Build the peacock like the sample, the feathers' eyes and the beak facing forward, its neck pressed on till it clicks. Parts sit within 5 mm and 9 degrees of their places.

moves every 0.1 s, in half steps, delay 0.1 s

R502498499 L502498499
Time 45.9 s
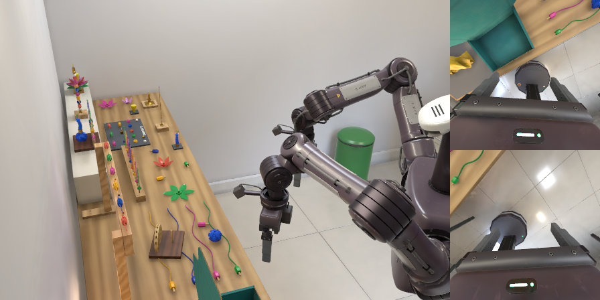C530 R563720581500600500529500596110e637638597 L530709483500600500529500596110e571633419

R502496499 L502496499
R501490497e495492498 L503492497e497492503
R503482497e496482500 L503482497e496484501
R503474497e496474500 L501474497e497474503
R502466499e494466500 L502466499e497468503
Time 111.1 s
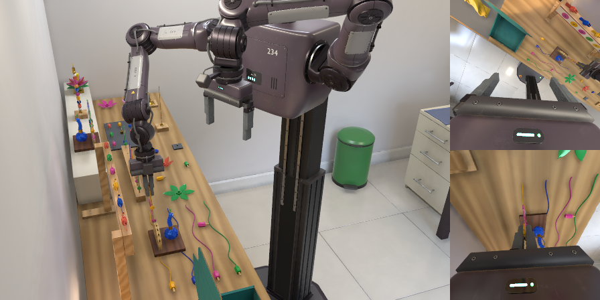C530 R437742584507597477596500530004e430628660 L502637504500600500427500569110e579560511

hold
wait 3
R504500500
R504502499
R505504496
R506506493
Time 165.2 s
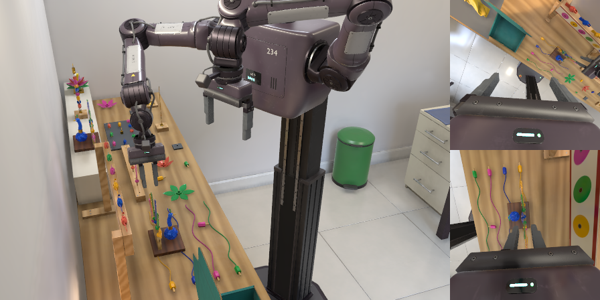C530 R439718571511593466405500469026e429621658 L502637504500600500427500569110e579560511

R470504591469500491500
R469506591467500491500
R469510593469500491500
R469512593471498492500
R469516593479498495500
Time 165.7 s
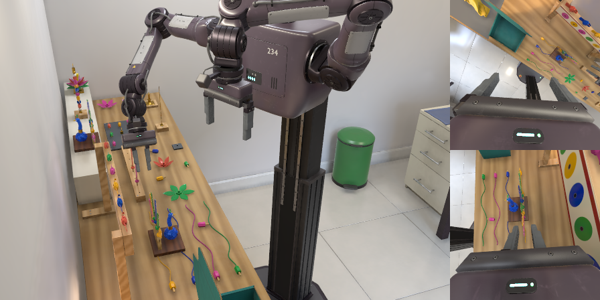C530 R431721594518580443405499469026e447620689 L502637504500600500427500569110e579560511

R469520593489500498500e534500532
R469522593
R469524593
R471528597
R470530595
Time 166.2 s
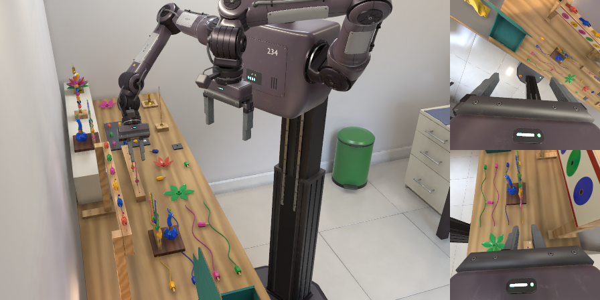C530 R422727620519576438405498469026e454619696 L502637504500600500427500569110e578560511

R470534591
R473536585
R477536573
R484536558
R492536529
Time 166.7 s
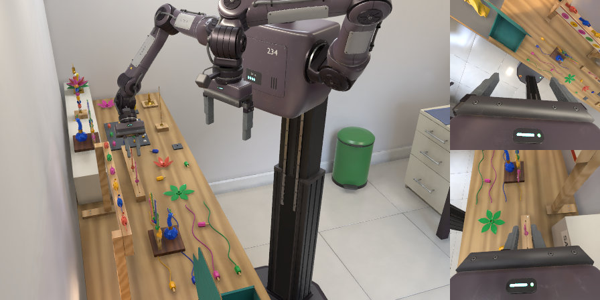C530 R414738642519576438405498469026e450620692 L502637504500600500427500569110e579561511

R503538497
R510540477
R513540467
R512534470e478524470
R509524479e488520481
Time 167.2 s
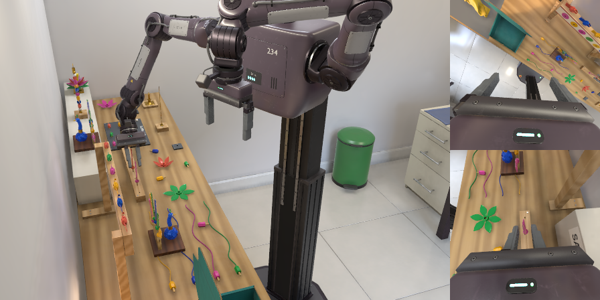C530 R416749637519577439405499469026e442625684 L502637504500600500427500569110e579561511

R507514491e496514489
hold
hold
hold
hold
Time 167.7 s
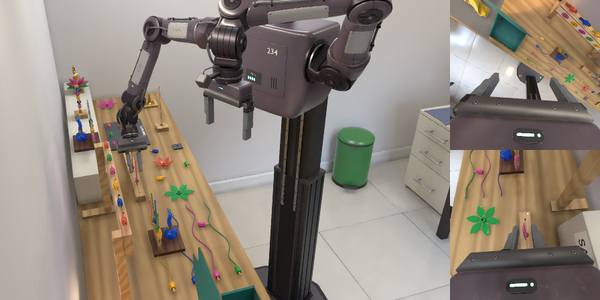C530 R416751636519577439405498469026e442626683 L502637504500600500427500569110e579560511

hold
R502498499
R503498497
hold
hold
hold
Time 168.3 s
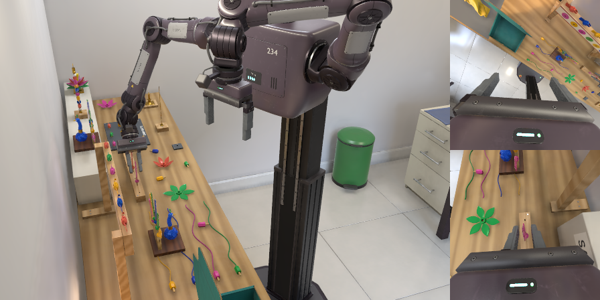C530 R416751635519577439405498469026e442626683 L502637504500600500427500569110e579560511

R503496501500500500474
hold
R502498499
hold
hold
hold
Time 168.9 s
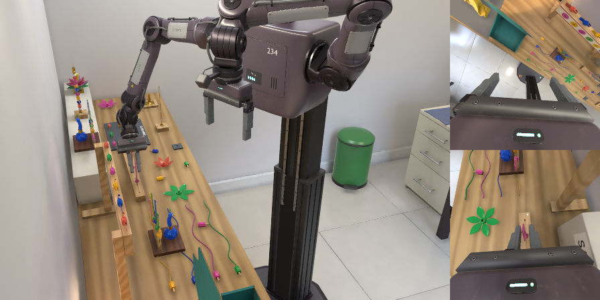C530 R416751635519577439405499469004e442626683 L502637504500600500427500569110e579560511

hold
hold
R502492499
R502482499
R502470499
R502462499
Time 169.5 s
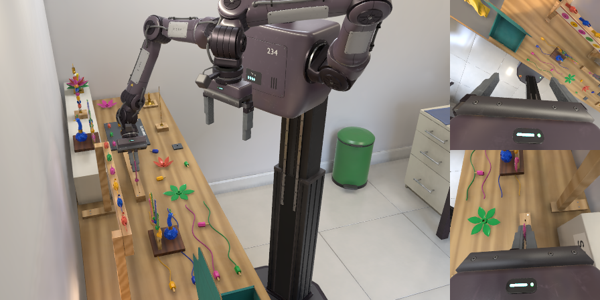C530 R416748635519577439405499469004e443624685 L502637504500600500427500569110e579560511

R515460499503500503500
R536466495508500503500
R564478488517500504500
R582488484526500507500
R590494483531502509500
